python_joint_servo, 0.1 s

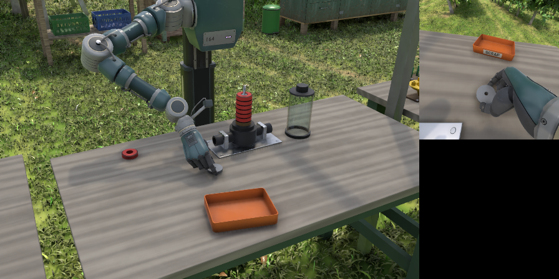R joints 67 63 -105 108 -164 31 -67, 527 -179 15, 11 46 -88, 97 -23 0, 28, tips 15 16 124, 15 74 125, 6 45 63, -10 43 56, -22 42 51. Torso joints 674. Base. Camera 1605 -613 738, -82 32 -47, 37 93 -1
arm.servo_j([1.176, 1.104, -1.831, 1.884, -2.854, 0.538, -1.172])
arm.gripper.move(0.028)
arm.move_thumb(0.015, 0.016, 0.124)
arm.move_index(0.015, 0.074, 0.125)
arm.move_middle(0.006, 0.045, 0.063)
arm.move_ring(-0.010, 0.043, 0.056)
arm.move_little(-0.022, 0.042, 0.051)
torso.move(0.674)
base.move(0.000, 0.000, 0.000)

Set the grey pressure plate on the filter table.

arm.servo_j([1.146, 1.105, -1.799, 1.881, -2.851, 0.541, -1.188])
arm.gripper.move(0.013)
arm.move_thumb(0.016, 0.029, 0.122)
arm.move_index(0.017, 0.061, 0.123)
arm.move_middle(0.006, 0.044, 0.063)
arm.move_ring(-0.010, 0.042, 0.056)
arm.move_little(-0.021, 0.041, 0.052)
